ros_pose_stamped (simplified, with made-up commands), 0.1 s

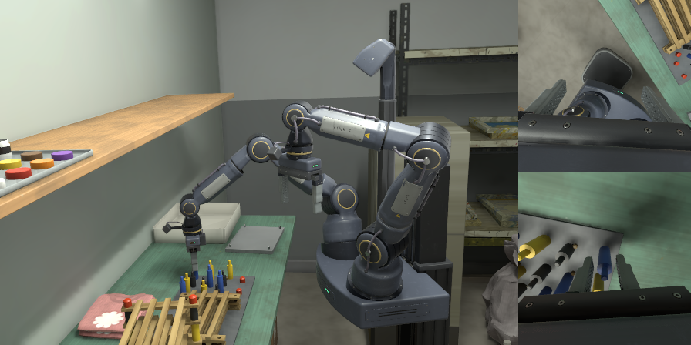R 582 -232 60, 0 0 -100, 0 -100 0, 33. L 298 242 410, 0 0 -100, 50 -87 0, 110. Base. Camera 556 1429 793, -13 -96 -24, -99 14 -4
right_pose: {position: {x: 0.5815, y: -0.2320, z: 0.0595}, orientation: {x: -1.000, y: -0.002, z: 0.002, w: 0.001}}
right_gripper: {position: 0.0326}
left_pose: {position: {x: 0.2977, y: 0.2419, z: 0.4098}, orientation: {x: 0.966, y: 0.258, z: 0.000, w: 0.002}}
left_gripper: {position: 0.1100}
base: {forward: 0.0000, left: 0.0000, turn_left: 0.000}

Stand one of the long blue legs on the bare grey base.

right_pose: {position: {x: 0.5817, y: -0.2317, z: 0.0533}, orientation: {x: -1.000, y: -0.002, z: 0.001, w: 0.001}}
left_pose: {position: {x: 0.2975, y: 0.2420, z: 0.4098}, orientation: {x: 0.966, y: 0.258, z: 0.000, w: 0.002}}
